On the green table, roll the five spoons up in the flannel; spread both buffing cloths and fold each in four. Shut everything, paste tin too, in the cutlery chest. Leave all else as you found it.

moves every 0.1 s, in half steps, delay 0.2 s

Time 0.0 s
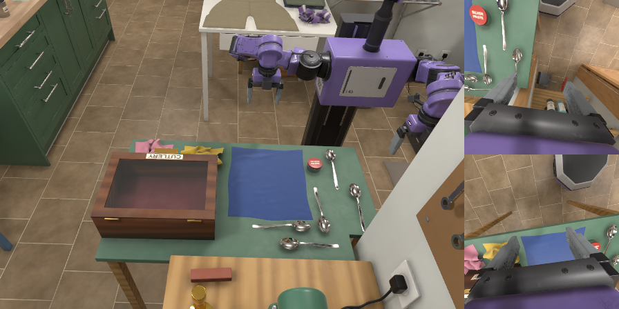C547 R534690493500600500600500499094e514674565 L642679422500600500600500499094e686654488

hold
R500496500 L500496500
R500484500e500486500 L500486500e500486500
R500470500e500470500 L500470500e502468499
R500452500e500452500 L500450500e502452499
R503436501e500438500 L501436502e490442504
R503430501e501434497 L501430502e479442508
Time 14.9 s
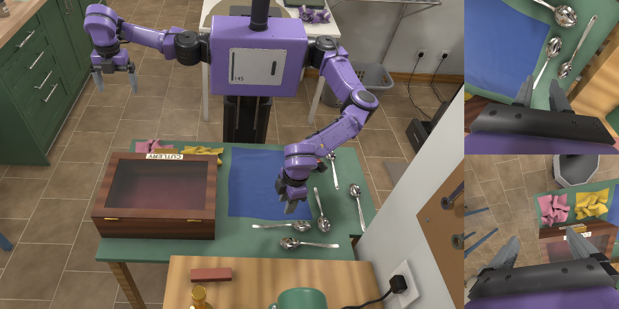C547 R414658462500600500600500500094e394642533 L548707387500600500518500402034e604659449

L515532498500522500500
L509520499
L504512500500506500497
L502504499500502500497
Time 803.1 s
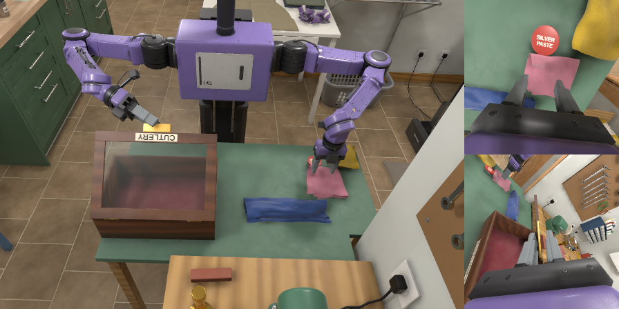C547 R450658423583529452501413450020e363653522 L586717434501600500600499500053e631654504

R503460456515516509500
R502460454514518510500
R503462453514518510500
R503464453515520512500
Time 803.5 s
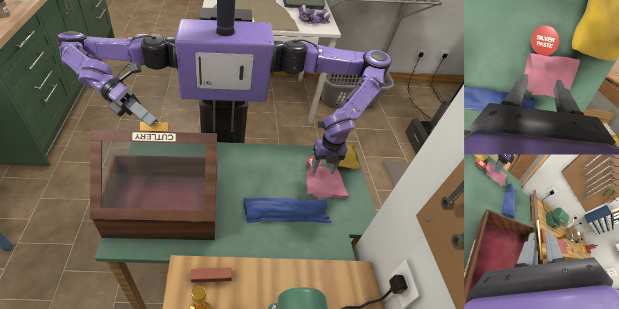C547 R450652417576538448502418443020e363652513 L586717434501600500600499500053e631654504

R502464451513520513500
R501466450513520513500
R503468448513518513500
R503472448514518515500
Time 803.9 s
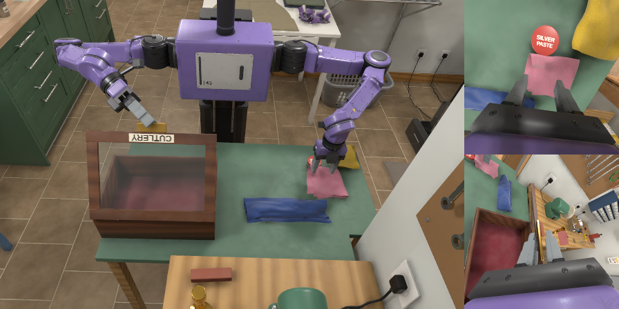C547 R450646409568548444501423436020e364651501 L586717434501600500600499500053e631654504

R502474447512518516500
R503478448511518517500e530484421
R502480451510518515500
R503484456509514513500
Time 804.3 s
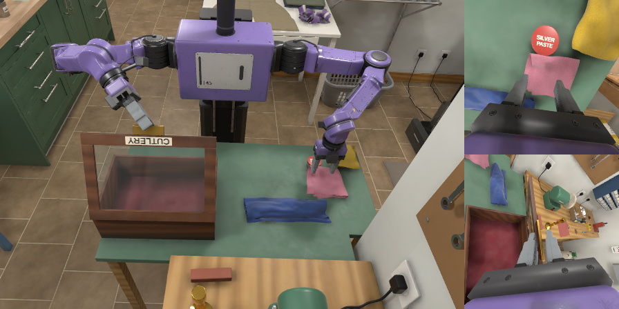C547 R451642401558557442501428430020e368648489 L586717434501600500600499500053e631654504

R502488466506512510500
R501490476504508507500
R500494486
hold
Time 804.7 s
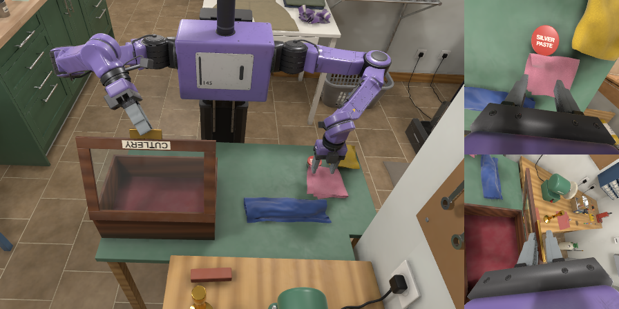C547 R451640395550563441501432427020e372645481 L586717434501600500600499500053e631654504

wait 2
R500500500498500501500
R500498496499502503500
R499498491502504503500
R500496486503504505500
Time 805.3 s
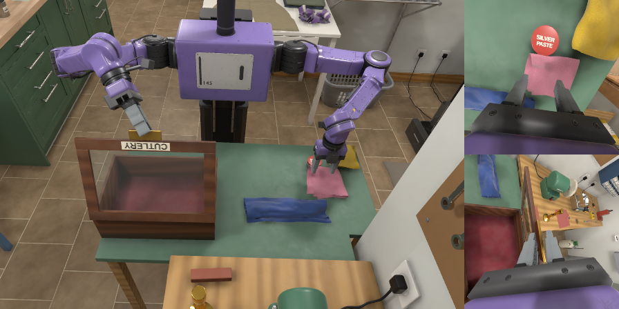C547 R451640394549564441501432427020e373645480 L586717434501600500600499500053e631654504

R500496486503504505500
R499496484503504505500
R500496486503504505500
R500496486503504505500
